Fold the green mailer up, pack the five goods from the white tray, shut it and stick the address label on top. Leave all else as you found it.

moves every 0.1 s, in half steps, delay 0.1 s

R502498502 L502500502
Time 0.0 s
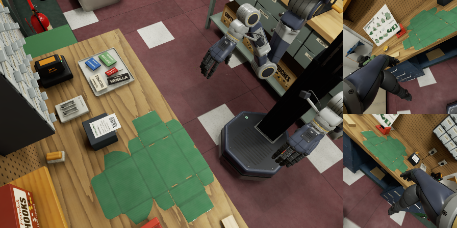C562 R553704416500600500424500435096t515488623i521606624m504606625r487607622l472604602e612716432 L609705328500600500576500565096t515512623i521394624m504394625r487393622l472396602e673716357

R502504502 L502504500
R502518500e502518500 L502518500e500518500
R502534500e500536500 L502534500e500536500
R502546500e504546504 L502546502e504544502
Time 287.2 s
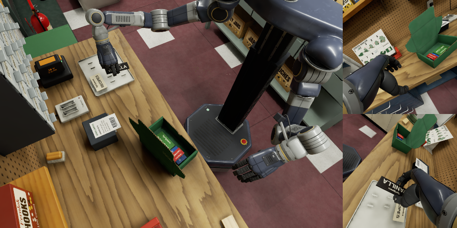C562 R440728429497600505537506407031t515523624i524568626m506569625r490543556l478542551e491701481 L568707312477597507587518547060t515491624i521416625m504416625r487415621l472413609e624729351

R563494418498536500500
R565502416498536500500
R565502416498538500500e528538477
R565502418496538500500t502512498i499493498e526532476
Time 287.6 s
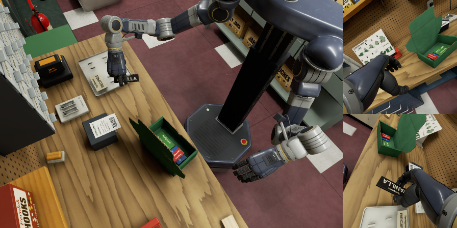C562 R451725414498600505515505401031t515523624i524569626m506569625r490543556l478542551e498711477 L568707312477597507587518547060t515491624i521416625m504416625r487415621l472413609e623729350

R565500418496536500500e521528470
R565500418498536500500
R565502416498538500500
R563502416496538500500
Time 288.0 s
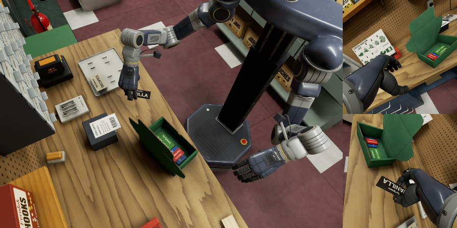C562 R467725394499600504484504401031t515523624i524568625m506569625r490543556l478542551e503718471 L568707312477597507587518547060t515491624i521416625m504416625r487415621l472413609e624729351

R565502418496536500500
R565502418498536500500
R565502418498538500500
R563500418498538500500e496488432
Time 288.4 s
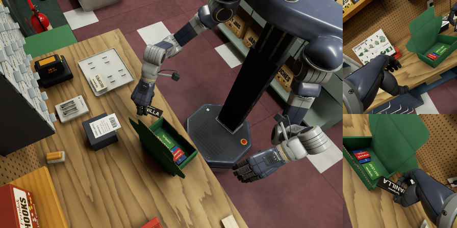C562 R481726375500600502457502410030t515523624i524568625m506569625r490543556l478542551e505720459 L568707312477597507587518547060t515491624i521416625m504416625r487415621l472413609e624729351

R563502418498538500500e498484428
R557516423496534500500e508488429
R550532433496530500500e517496440
R529556459498518500500e522510474
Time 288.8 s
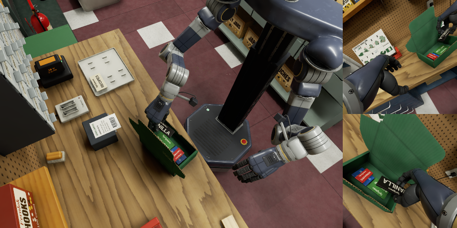C562 R495728357500600501434501425030t515523624i524568625m506569625r490543556l478542551e505717444 L568707312477597507587518547060t515491624i521416625m504416625r487415621l472413609e624729351

R509574483e525522506
R498574498e524524520
R496564502e520520520
R498550502e515516515
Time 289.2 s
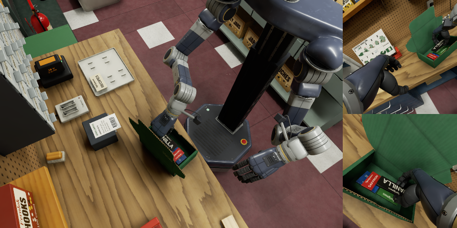C562 R498740351500600501428501430030t515523624i524568625m506569625r490543556l478542551e510721442 L569707312477597507587518547060t515491624i521416625m504416625r487415621l472413609e624729351

R500536502e511512511
R500520502
hold
R500500502500502502500
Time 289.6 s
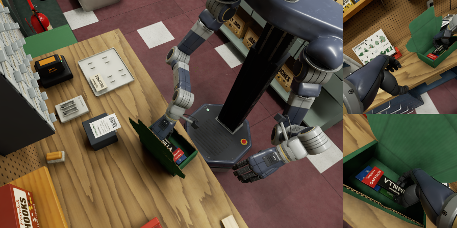C562 R498751351500600500429500430030t515523624i524568625m506569625r490543556l478542551e513724445 L568707312477597507587518547060t515491624i521416625m504416625r487415621l472413609e624729351

hold
R500498502500500500500
hold
hold
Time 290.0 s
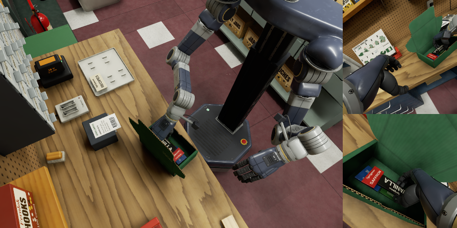C562 R498751351500600500428500431030t515523624i524568625m506569625r490543556l478542551e513724445 L568707312477597507587518547060t515491624i521416625m504416625r487415621l472413609e624729351

hold
hold
R500500504
hold
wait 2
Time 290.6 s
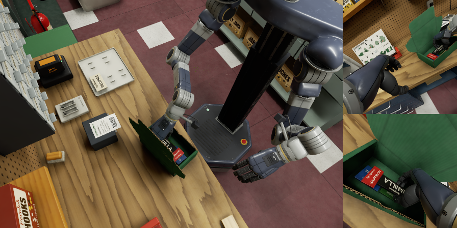C562 R498751351500600500428500431030t515523624i524568625m506569625r490543556l478542551e513724445 L568707312477597507587518547060t515491624i521416625m504416625r487415621l472413609e624729351

R500498502t501506499i500497500m500498500
Rt500501500i500499500m500499500
Rt500498500i500501500m500501500
Rt500497500i500502500m500503500
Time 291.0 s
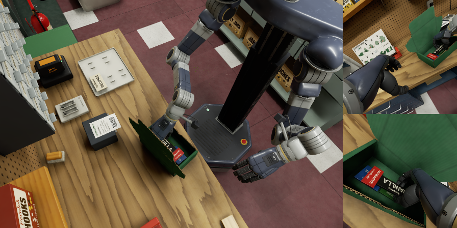C562 R497751351500600500428500431032t515522625i524569626m507570625r490543556l478542551e513724445 L568707312477597507587518547060t515491624i521416625m504416625r487415621l472413609e624729351

Rt500497500i500504500m500504500
Rt500493500i500509500m500508500r500499502l500499501
Rt500489500i500514500m500512500r500497503l501498505
Rr500498506l500499503
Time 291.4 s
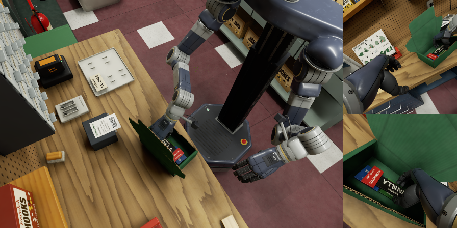C562 R497751351500600500428500431040t515518625i524573626m507574625r490543556l478542551e513724445 L568707312477597507587518547060t515491624i521416625m504416625r487415621l472413609e624729351

Rr500499504l501498505
Rm500503501l500500503
Rr500500502l500500503
Ri499500500m500501500r500500502l500500502
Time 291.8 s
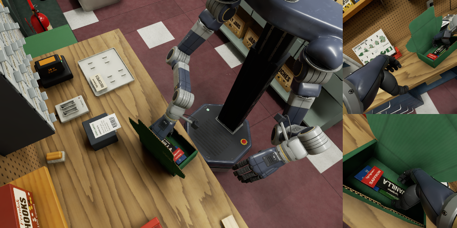C562 R497751351500600500428500431060t515509625i524585626m507584625r490541562l478540556e513724445 L568707312477597507587518547060t515491624i521416625m504416625r487415621l472413609e624729351

Rr500500502
Rr500500502
R500482504r500500502l501500501
R502452504r500500502
R502428504
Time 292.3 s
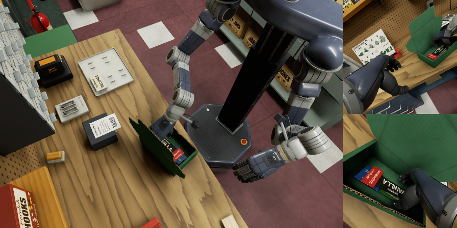C562 R497749351500600500428500431061t515509625i523585626m507585625r490540565l478540559e513723445 L568707312477597507587518547060t515491624i521416625m504416625r487415621l472413609e624729351

R502418504l500499501
R499416510e470468477
R490418523e469468487
R472434543500504500500e475482508
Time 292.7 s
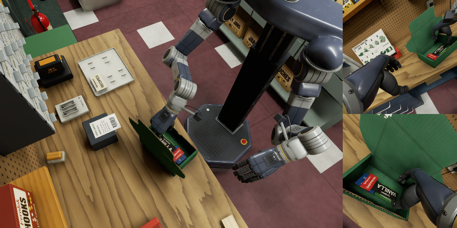C562 R498733352500600500428500430061t515509625i523585626m507585625r490540566l479539560e508718440 L568707312476597507587518547060t515491624i521416625m504416625r487415621l472413609e624729351

R451462565500506500500e485500535
R439484580500506500500e493512555
R435492584500506500500e497514560
R433494582500506500500
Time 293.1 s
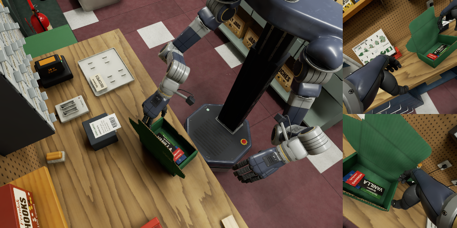C562 R488723364500600500426499433061t515509625i523585626m507585625r490540566l478539560e504717447 L568707312476597507587518547060t515491624i521416625m504416625r487415621l472413609e624729351

R431494578500506500500
R430494574500506502500
R428496573500506502500
R424496571500506500500
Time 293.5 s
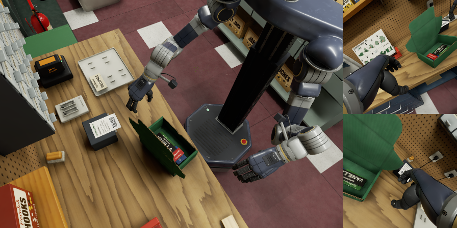C562 R472722381499600499423499436061t515509625i523585626m507585625r490540566l478539560e505720458 L568707312477597507587518547060t515491624i521416625m504416625r487415621l472413609e624729351

R422496569500506500500e491492539
R420496567500506502500
R420498567500506502500
R422498567500506500500
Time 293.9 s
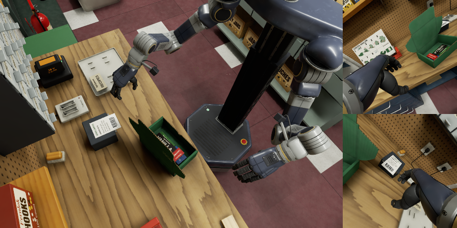C562 R455722396499600499420499440061t515509625i523585626m507585625r490540566l478539560e504719467 L568707312477597507587518547060t515491624i521416625m504416625r487415621l472413609e624729351

R422498567500506500500
R421498565498506502500
R421496565498506502500e482478526
R422498567500506502500
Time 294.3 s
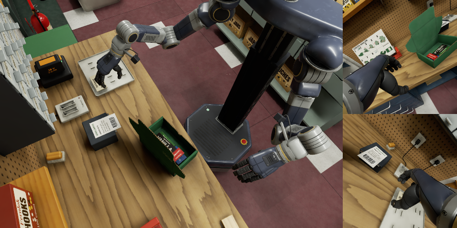C562 R437721410499600499418498443061t515509625i523585626m507585625r490540566l478539560e502716472 L568707312477597507587518547060t515491624i521416625m504416625r487415621l472413609e624729351

R422502567500506502500
R433520558
R450546543500504502500
R470564527500504502500
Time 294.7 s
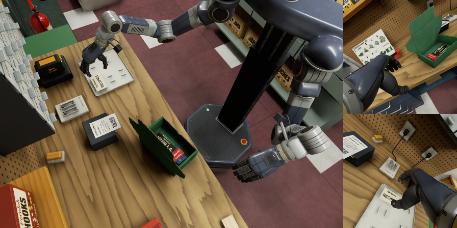C562 R420723424498600499416498446061t515509625i523585626m507585625r490540566l478539560e498712476 L568707312477597507587518547060t515491624i521416625m504416625r487415621l472413609e624729351

R489568511
R500552502
R504524498
R504504500
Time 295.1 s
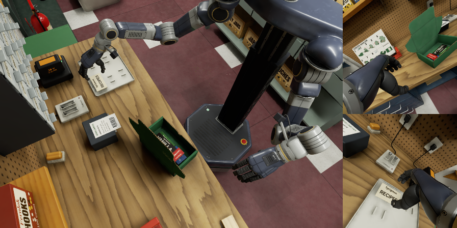C562 R415737427498600499415498448061t515509625i523585626m507585625r490540566l478539560e502715476 L568707312477597507587518547060t515491624i521416625m504416625r487415621l472413609e624729351

hold
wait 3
R504496500
hold
hold
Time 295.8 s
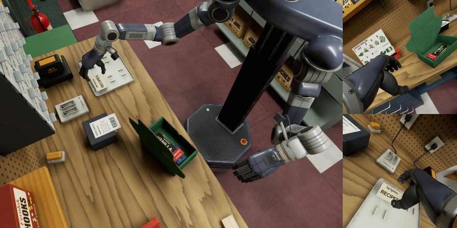C562 R416737427498600499415497448061t515509625i523585626m507585625r490540566l479539560e502716476 L568707312477597507587518547060t515491624i521416625m504416625r487415621l472413609e624729351

R502498500
hold
R502502500
R502520500
R504540502
R504548502e512510503
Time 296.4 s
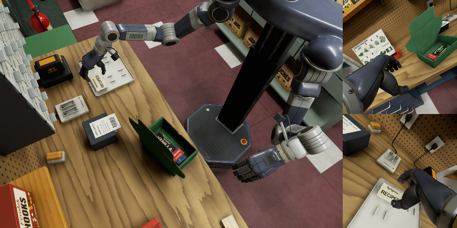C562 R416739427498600499415497448061t515509625i523585626m507585625r490540566l478539560e503717476 L568707312477597507587518547060t515491624i521416625m504416625r487415621l472413609e624729351

R502544502
R502532502
R502524500
R502512500
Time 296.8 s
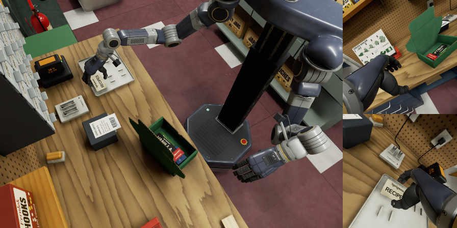C562 R416749427498600499415498448061t515509625i523585626m507585625r490540566l478539560e505719476 L568707312477597507587518547060t515491624i521416625m504416625r487415621l472413609e624729351

R502506500
R504506504
R508506505
R508506505
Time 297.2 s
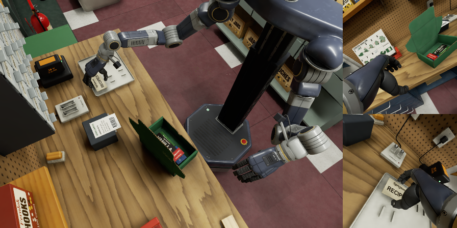C562 R416751427498600499415497448061t515509625i523585626m507585625r490540566l478539560e506720476 L568707312477597507587518547060t515491624i521416625m504416625r487415621l472413609e624729351

R508508503
R508508503i500498500
R506510503
Ri501496500
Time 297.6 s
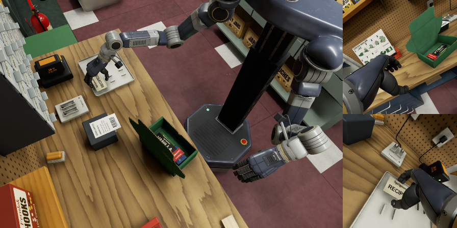C562 R417752428496600498415496448063t515509625i523588625m507585625r490540566l479539560e508721476 L568707312476597507587518547060t515491624i521416625m504416625r487415621l472413609e624729351

Ri500495500
Ri500494500
R506508501
Ri500493500
R504506502
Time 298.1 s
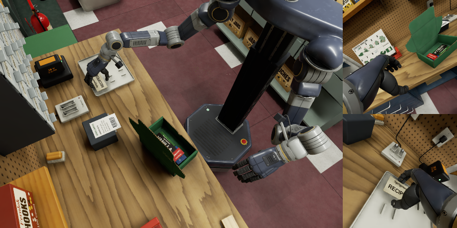C562 R418753428497600498415496448061t515509625i524584625m507585625r490540566l478539560e508721476 L568707312477597507587518547060t515491624i521416625m504416625r487415621l472413609e624729351

R500494500i500501500
R500490498i500503500
R502490500
R504494504
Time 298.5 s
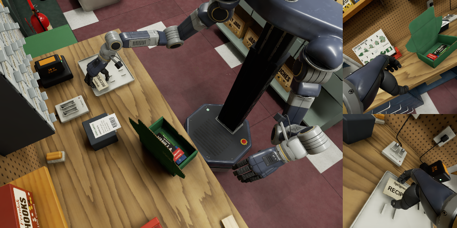C562 R417752428498600499415497448061t515509625i524584625m507585625r490540566l479539560e508721476 L568707312477597507587518547060t515491624i521416625m504416625r487415621l472413609e624729351

R506500503
R506502503
R504504504
R504504502
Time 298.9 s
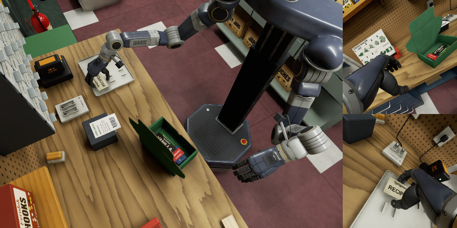C562 R418752428498600499415497448061t515509625i524584625m507585625r490540566l479539560e508721476 L568707312477597507587518547060t515491624i521416625m504416625r487415621l472413609e624729351

hold
hold
hold
Rt500504500i500495500m500495500
R502500502
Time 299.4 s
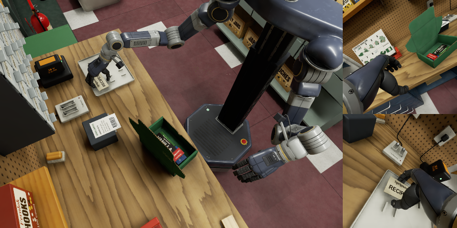C562 R418753428498600499415497448061t515509625i524584625m507585625r490540566l479539560e509721476 L568707312477597507587518547060t515491624i521416625m504416625r487415621l472413609e624729351

Rt500504500i500495500m500495500
Rt500504500i500495500m500495500
Rt500499500i500495500m500495500
Rt500501500i500499500m500499500
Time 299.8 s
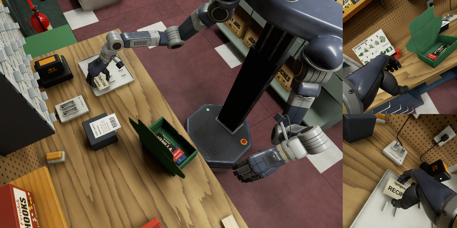C562 R418753429498600499415497448052t515511625i524579625m507579625r490540566l479539560e509721476 L568707312477597507587518547060t515491624i521416625m504416625r487415621l472413609e624729351

Rt500507499i500499500m500499499r500500499l500500499
Rt500513499i499498500m500498499r500500497l501500497
Rt500513499i499496500m500496499
Rt500512499i499493499m499493499r500500497l501501497
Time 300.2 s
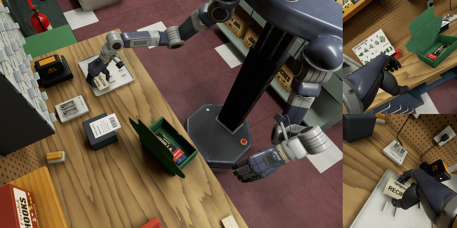C562 R418753429498600499415497448051t515513624i524579625m507580625r490540564l479539558e509721476 L568707312477597507587518547060t515491624i521416625m504416625r487415621l472413609e624729351

Rr500500497l501501497
Rt501512499
Rr500500497l500500498
Rm500494499l500500498
Rr500501497l500500498
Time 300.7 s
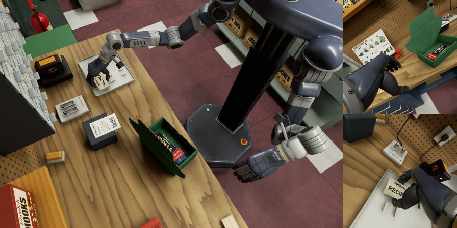C562 R418753429498600499415497448050t515513624i523578625m506579625r490540560l479540554e509721476 L568707312477597507587518547060t515491624i521416625m504416625r487415621l472413609e624729351

hold
Rr500501498l500501498
R502496500
R502494500
R502488500r499501499l500501499
R502484502
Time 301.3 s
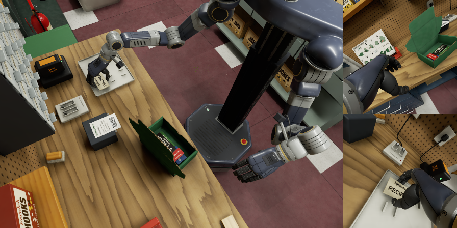C562 R418752428498600499415497448050t515513624i523578625m506579625r490541557l479541552e509721476 L568707312477597507587518547060t515491624i521416625m504416625r487415621l472413609e624729351

R502480502
R502476500
R502470500
R502462500
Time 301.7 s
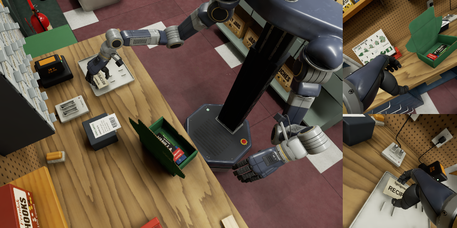C562 R418749428498600499415497448050t515513624i523578625m506579625r490542556l478542551e508721476 L568707312477597507587518547060t515491624i521416625m504416625r487415621l472413609e624729351

R502456500
R502454502
R502462502
hold
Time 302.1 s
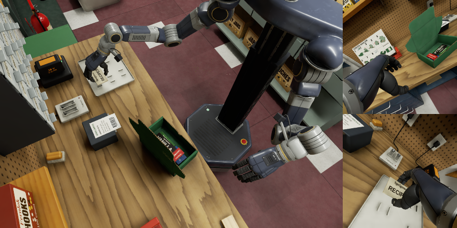C562 R418740428497600499415497448050t515513624i523578625m506579625r490542556l478542551e505718477 L568707312477597507587518547060t515491624i521416625m504416625r487415621l472413609e624729351

R502496500
hold
hold
R506466497t499512499r500501500
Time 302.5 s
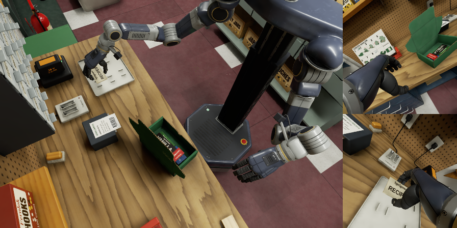C562 R418738428498600499415497448050t515513624i523578625m506579625r490542556l478542551e504718477 L568707312477597507587518547060t515491624i521416625m504416625r487415621l472413609e624729351

R513436489
R533432469500496500500e482484500
R556450449e491494493
R571472436500496498500e503508484
